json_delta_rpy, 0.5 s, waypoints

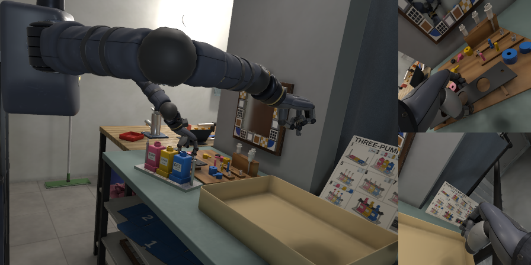R 688 -331 295, 43 1 -90, 90 -1 43, 0, tips 21 44 80, 18 47 124, 6 44 75, -10 40 66, -22 39 60. L 587 222 42, 0 0 -100, -97 -24 0, 45, tips 15 -16 124, 24 -76 125, 6 -76 125, -9 -41 58, -21 -40 53. Base. Camera 91 -1023 456, 39 89 -22, 92 -37 12

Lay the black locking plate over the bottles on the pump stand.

{"right": {"position": {"x": 0.1, "y": -0.2, "z": -0.1}, "thumb": {"thumb_x": 0.0, "thumb_y": 0.1, "thumb_z": -0.3}, "index": {"index_x": -0.1, "index_y": 0.8, "index_z": 0.5}, "middle": {"middle_x": 0.0, "middle_y": 0.0, "middle_z": -0.1}, "ring": {"ring_x": 0.0, "ring_y": 0.0, "ring_z": -0.1}, "little": {"little_x": -0.4, "little_y": -0.6, "little_z": 0.2}}, "left": {"position": {"x": -0.1, "y": -0.3, "z": 6.6}, "rotation": {"roll": 0.0, "pitch": 0.0, "yaw": 0.2}, "grip": 0.31, "thumb": {"thumb_x": 1.0, "thumb_y": -13.6, "thumb_z": -1.9}, "index": {"index_x": -0.8, "index_y": 7.9, "index_z": -1.1}, "middle": {"middle_x": -0.1, "middle_y": 5.7, "middle_z": -1.2}, "ring": {"ring_x": -1.0, "ring_y": -0.9, "ring_z": -0.8}, "little": {"little_x": -0.3, "little_y": -1.8, "little_z": -1.6}}}
